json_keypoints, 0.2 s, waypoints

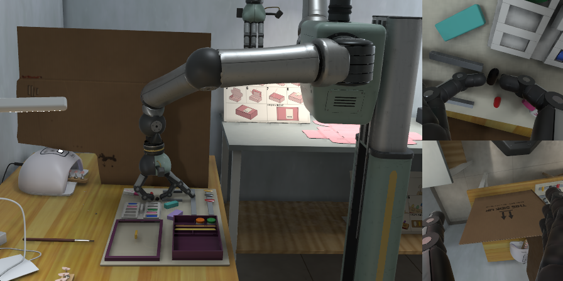R 279 -251 433, 0 0 -100, 0 100 0, 126, tips 0 -75 145, 23 74 147, 0 74 147, -23 74 147. L 557 82 7, -6 -2 -100, 96 26 -6, 15, tips 0 17 128, 23 -102 129, 0 -16 131, -23 -96 135. Base. Camera 385 1426 565, 1 -96 -27, -100 -2 3
{"right": {"points": [279.3, -251.4, 552.9, 279.0, -324.2, 432.8, 279.0, -178.1, 433.0], "thumb": [0.0, -75.3, 145.1], "index": [23.0, 73.6, 146.7], "middle": [0.0, 73.6, 146.7], "ring": [-23.0, 73.6, 146.7]}, "left": {"points": [564.1, 84.3, 126.5, 573.9, 86.1, 5.7, 540.4, 77.2, 7.8], "thumb": [0.0, 16.9, 128.4], "index": [23.0, -102.4, 128.8], "middle": [0.0, -15.5, 130.6], "ring": [-23.0, -96.2, 134.6]}, "base": [0.0, 0.0, 0.000]}

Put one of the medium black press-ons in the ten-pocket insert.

{"right": {"points": [279.3, -251.6, 552.7, 279.2, -324.6, 432.7, 279.2, -178.5, 432.8]}, "left": {"points": [569.5, 84.9, 124.8, 579.8, 87.7, 4.0, 545.6, 78.6, 6.1], "thumb": [0.0, 17.4, 129.3], "index": [23.0, -102.1, 129.5], "middle": [0.0, -15.8, 130.7], "ring": [-23.0, -100.1, 130.9]}, "base": [0.0, -0.3, 0.000]}
